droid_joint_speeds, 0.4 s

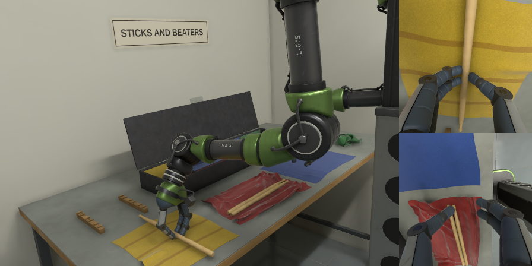R joints -13 -38 125 -12 -48 -161, 286 -193 892, 0 0 -100, -100 3 0, 39, tips 0 -29 145, 12 28 147, -12 28 147. L joints 12 -13 97 -40 -78 -96, 363 352 822, 0 0 -100, 0 100 0, 9, tips 0 12 145, 12 -14 147, -12 -13 147. Torso joints 750. Base. Camera -289 822 1295, 72 -65 -24, -68 -73 -8

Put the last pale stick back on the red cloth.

[0.00, 0.00, 0.00, 0.00, 0.00, 0.00, 0.68, 0.000, 0.000, 0.000, 0.000, 0.000, 0.000, 0.000, 0.000, 0.000, -0.16, -0.15, 0.26, 0.06, 0.14, -0.38, 1.00, 0.000, 0.000, 0.000, 0.000, 0.000, 0.000, 0.000, 0.000, 0.000, 0.000, 0.000, 0.000, 0.000]
